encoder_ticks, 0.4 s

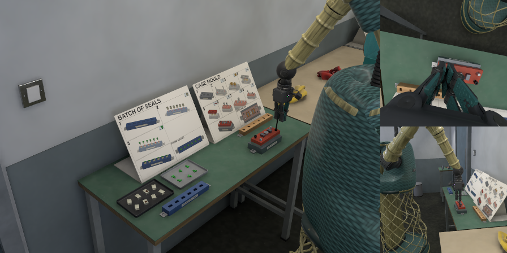R joints 134 14 14 113 -43 -29 25, 675 -191 142, 0 0 -100, -25 97 0, 5. Torso joints 707. Base. Camera -655 904 1058, 78 -37 -50, -43 -90 0
3569,2206,2210,3338,1554,1716,2332,5,707,0,0,2048

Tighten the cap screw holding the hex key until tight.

3585,2099,2144,3335,1789,1775,2718,0,707,0,0,2048
